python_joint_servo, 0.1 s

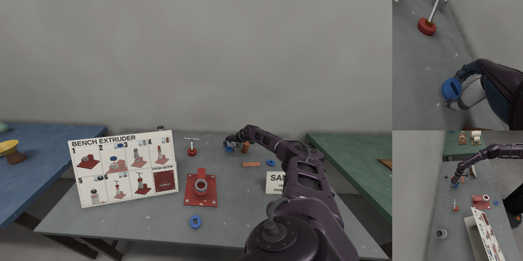R joints 36 74 -48 59 104 -40 -33, 471 -549 59, 0 0 -100, 100 4 0, 40, tips 13 10 105, 20 63 105, 5 62 106, -8 33 49, -18 33 45. Torso joints 640. Base. Camera 121 -55 616, 65 -47 -59, -58 -81 0
arm.servo_j([0.628, 1.284, -0.843, 1.022, 1.815, -0.705, -0.583])
arm.gripper.move(0.040)
arm.move_thumb(0.013, 0.010, 0.105)
arm.move_index(0.020, 0.063, 0.105)
arm.move_middle(0.005, 0.062, 0.106)
arm.move_ring(-0.008, 0.033, 0.049)
arm.move_little(-0.018, 0.033, 0.045)
torso.move(0.640)
base.move(0.000, 0.000, 0.000)

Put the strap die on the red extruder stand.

arm.servo_j([0.607, 1.337, -0.819, 1.176, 1.852, -0.753, -0.652])
arm.gripper.move(0.024)
arm.move_thumb(0.014, 0.026, 0.103)
arm.move_index(0.020, 0.056, 0.104)
arm.move_middle(0.005, 0.056, 0.104)
arm.move_ring(-0.008, 0.034, 0.049)
arm.move_little(-0.018, 0.034, 0.043)
